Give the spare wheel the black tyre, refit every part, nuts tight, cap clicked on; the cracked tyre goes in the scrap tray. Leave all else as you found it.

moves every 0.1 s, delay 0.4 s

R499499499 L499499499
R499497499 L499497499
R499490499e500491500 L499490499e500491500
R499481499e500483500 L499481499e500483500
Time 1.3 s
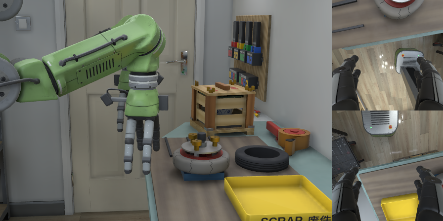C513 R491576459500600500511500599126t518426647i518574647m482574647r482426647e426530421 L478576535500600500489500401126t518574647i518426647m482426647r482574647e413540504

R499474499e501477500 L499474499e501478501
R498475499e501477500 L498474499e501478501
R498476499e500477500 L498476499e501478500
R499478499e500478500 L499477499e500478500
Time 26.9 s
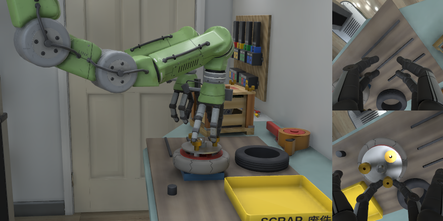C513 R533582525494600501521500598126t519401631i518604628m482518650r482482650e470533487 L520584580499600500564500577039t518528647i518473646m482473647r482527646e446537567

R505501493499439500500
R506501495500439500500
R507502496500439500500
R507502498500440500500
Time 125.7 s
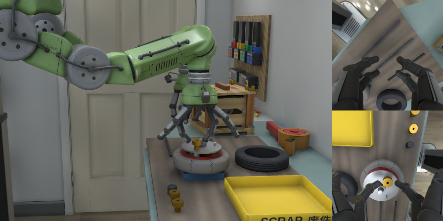C513 R524581510500600494400500496126t519401631i518604628m482525647r482475647e456530478 L520584580499600500564500577039t518528647i518473646m482473647r482527646e446538567

R495499507500562501500
R496500507500562501500
R498500508500563500500
R500499508500563500500
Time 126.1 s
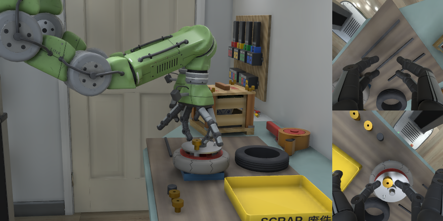C513 R520581511495600496434500575126t519401631i518604628m482525647r482475647e456533478 L520584580499600500564500577039t518528647i518473646m482473647r482527646e446538567

R502499508500562500500
R504500507500562500500
R505501505500562500500
R506502504500558500500
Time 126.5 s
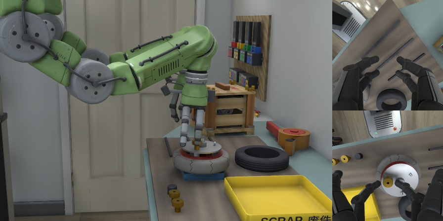C513 R519581515493600501518500598126t519401631i518604628m482525647r482475647e458538479 L520584580499600500564500577039t518528647i518473646m482473647r482527646e446538567

R504502502500538500500
R501500500501515500500
R499499499
hold
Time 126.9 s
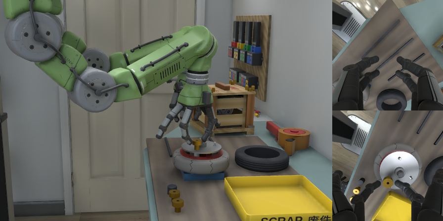C513 R522582518497600506588500548126t519401631i518604628m482525647r482475647e459543480 L520584580499600500564500577039t518528647i518473646m482473647r482527646e446538567

Rm500492500r500509500
Rm500491500
Rm500492500r500508500
Rm500492499r500506499
